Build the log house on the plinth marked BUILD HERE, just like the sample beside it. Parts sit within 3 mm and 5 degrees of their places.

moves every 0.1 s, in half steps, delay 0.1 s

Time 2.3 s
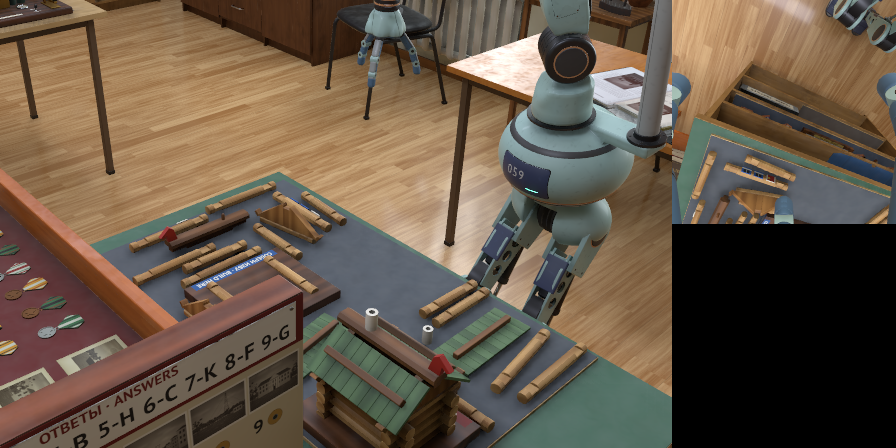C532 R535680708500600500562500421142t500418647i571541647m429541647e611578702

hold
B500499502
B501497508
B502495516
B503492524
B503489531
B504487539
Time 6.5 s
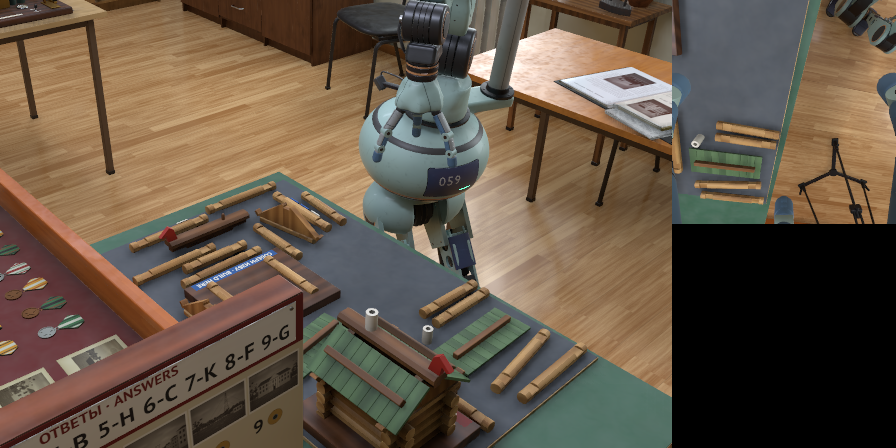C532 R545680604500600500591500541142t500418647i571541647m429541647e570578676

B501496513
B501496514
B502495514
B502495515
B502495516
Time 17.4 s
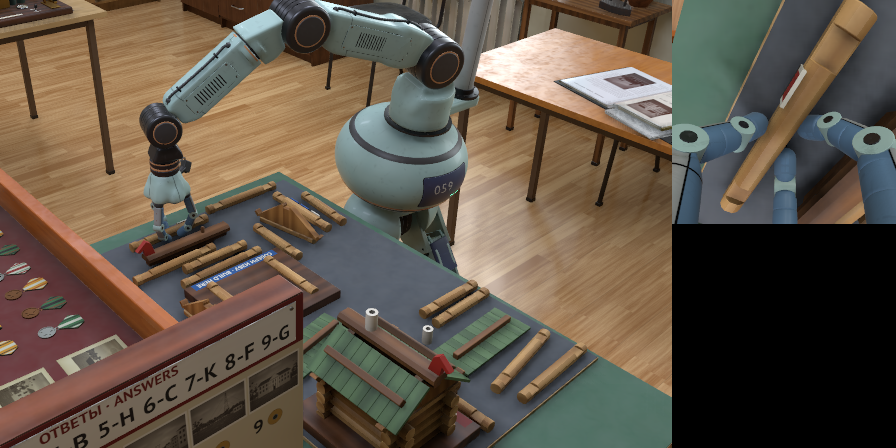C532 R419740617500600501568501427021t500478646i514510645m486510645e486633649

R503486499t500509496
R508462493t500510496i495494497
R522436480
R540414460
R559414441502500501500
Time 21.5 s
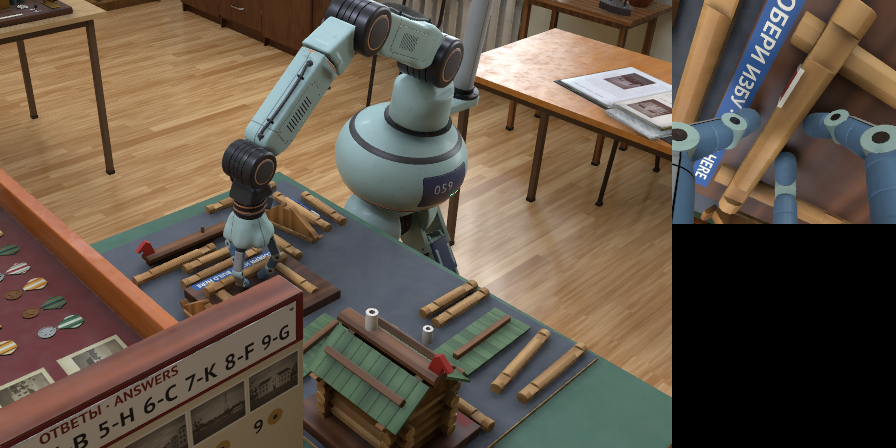C532 R465735573495600507567508426036t500472646i521514646m479513646e515625625

R498460508
R498462524m499500500
R494470553
R487480586498500499500
R484488609
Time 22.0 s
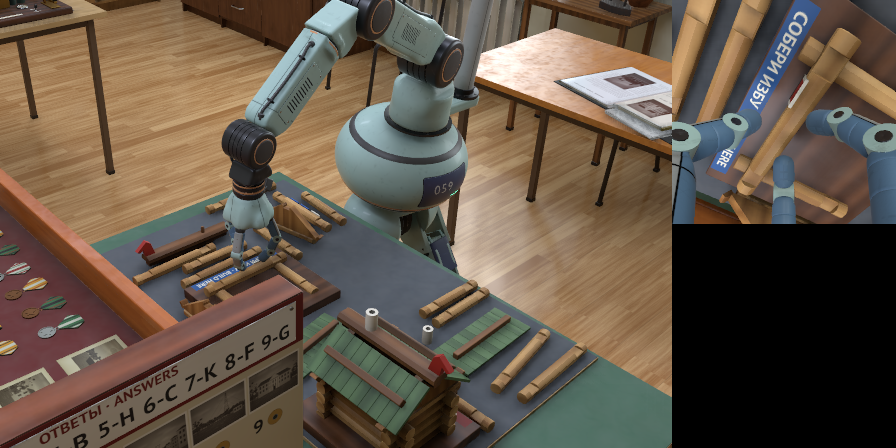C532 R464726582495600506567508426040t500472646i523514646m476514646e516614632

R483494618498502499500
R484500617499502497500
R483502618499500497500
R482504620498500499500
R483506618498502499500
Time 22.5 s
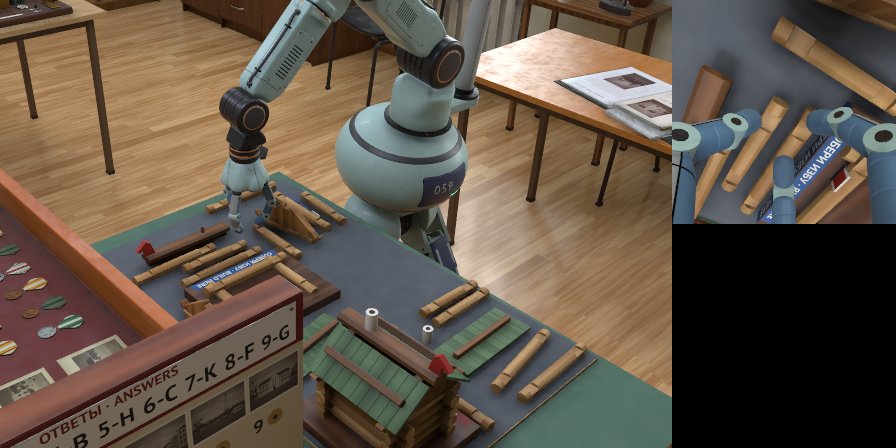C532 R459725614497600504567505426040t500472646i523514646m476514646e513601647

R484508617499502497500
R483510618499500497500
R485516615499500497500
R485518606498502499500
R487522586
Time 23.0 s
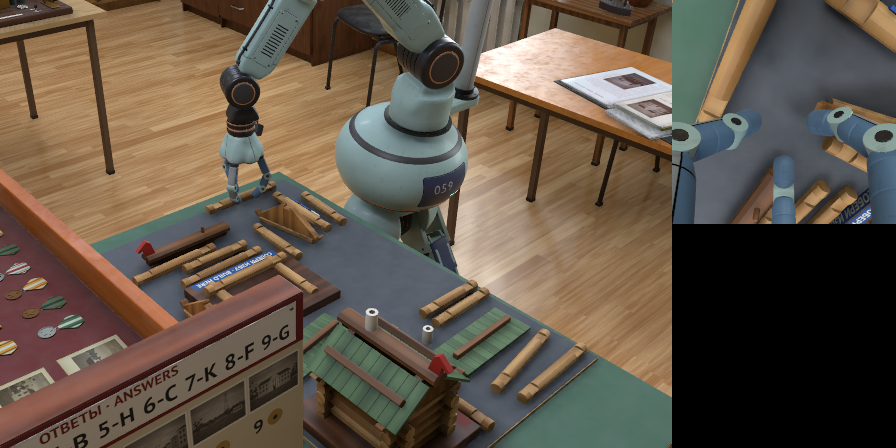C532 R455728646499600501566501425040t500472646i523514646m476514646e506597662

R492524560
R496520532
R498508512
hold
hold
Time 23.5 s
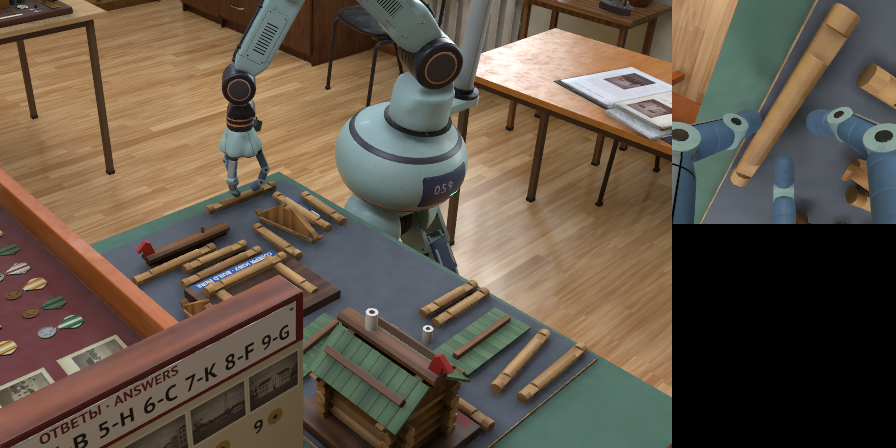C532 R454733658499600501566501425040t500472646i523514646m476514646e503599666

hold
R499510497499500497500
R502522496
R501526498
R500524500
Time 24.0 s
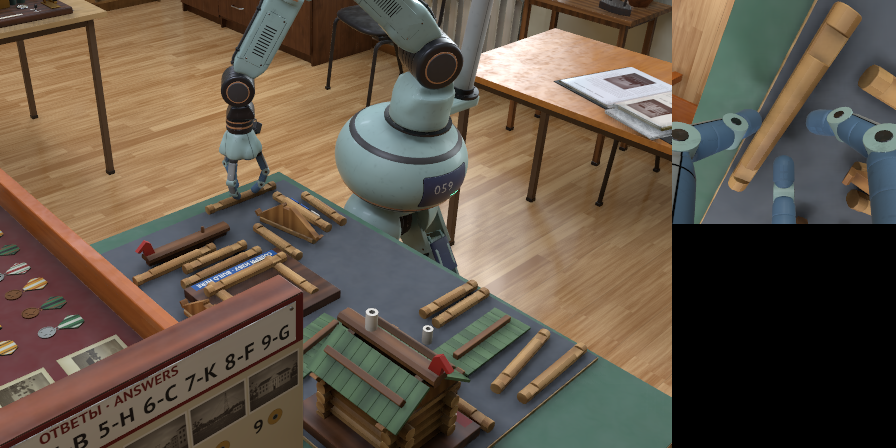C532 R454736657500600500566500425040t500472646i523514646m476514646e500601665

R500520500
R500514500
R500508500
hold
hold
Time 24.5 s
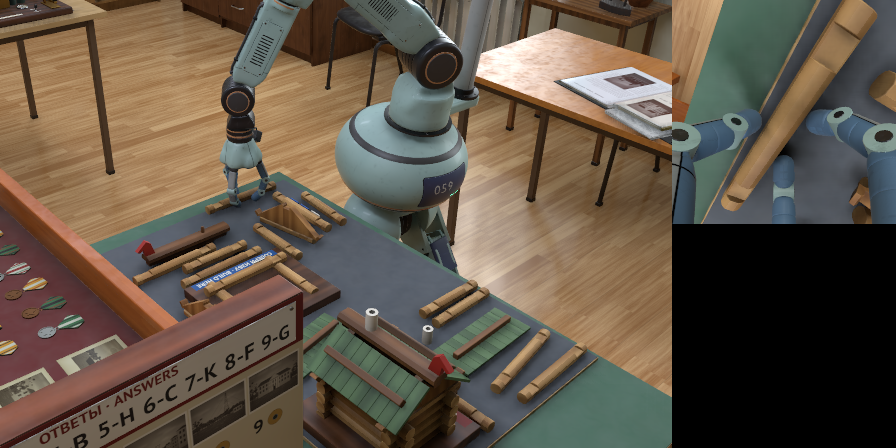C532 R454740657500600500566500425040t500472646i523514646m476514646e498603664

hold
Rt500505500i497497500m504498500
hold
Rt500505500i497497500
Rt500505500i496498500m504498500
Ri496498500
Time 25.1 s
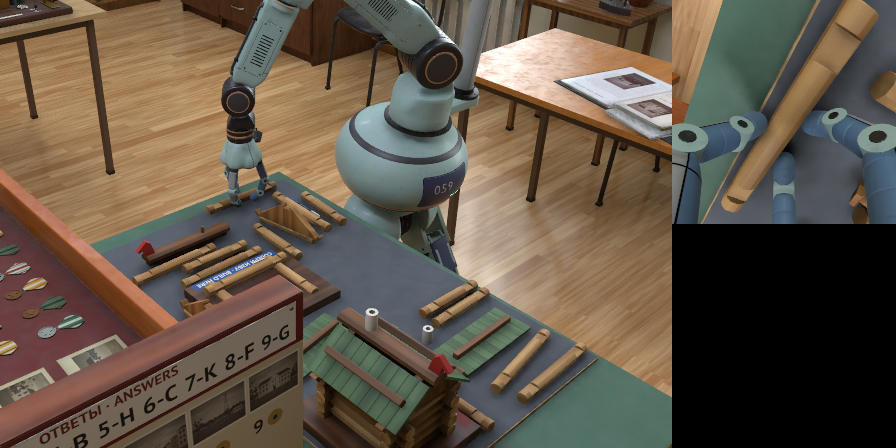C532 R454740657500600500566500425030t500477647i520512646m480512646e498603664

Rt500501500i499500500m501499500
Rt500504498i496497498m504497498
Rt500507497i492494496m508494496
Rt500510495i490492494m511493494
hold
